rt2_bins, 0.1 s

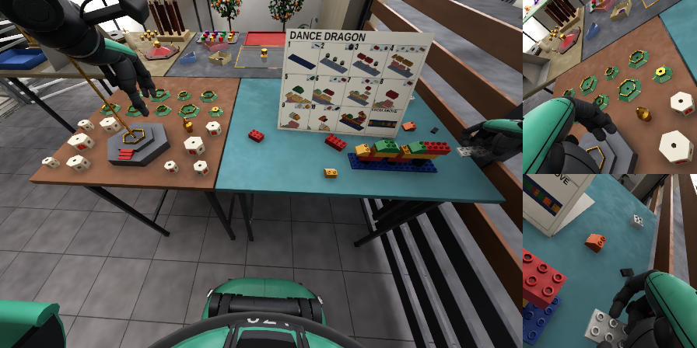R 533 -571 841, 0 1 -100, 100 -2 0, 16, tips 18 25 107, 19 66 109, 6 45 64, -10 43 57, -22 42 51. L 513 286 1000, 0 1 -100, -96 -27 0, 60, tips 15 -9 125, 23 -84 126, 6 -84 125, -10 -41 66, -22 -39 60. Base. Head 3 44. Camera 162 4 1225, 57 4 -82, 5 -100 -1

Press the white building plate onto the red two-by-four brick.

0 128 126 121 128 128 128 253 128 128 128 128 128 128 128 128 128 128 128 128 128 128 128 128 128 128 128 128 128 96 128 128 128 128 128 128 128 128 128 128 128 128 128 128 128 128 128 128 128 128
